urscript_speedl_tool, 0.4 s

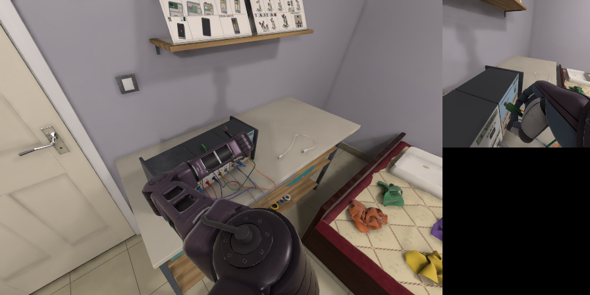R 57 476 593, -41 79 46, 74 0 67, 0, tips 15 30 91, 16 45 92, 5 38 52, -8 36 47, -18 35 42. Base. Head -66 39. Camera 1501, 0 63 78, 100 0 0

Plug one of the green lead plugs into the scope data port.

speedl(in_tool([-0.002, 0.004, -0.001, 0.00, 0.00, 0.00]), a=5)
rq_move(255)
set_thumb([0.000, 0.000, 0.000])
set_index([0.000, 0.000, 0.000])
set_middle([0.000, 0.000, 0.000])
set_ring([0.000, 0.000, 0.000])
set_little([0.000, 0.000, 0.000])
set_base([-0.119, -0.124, 0.210])
set_head([0.00, 0.00])
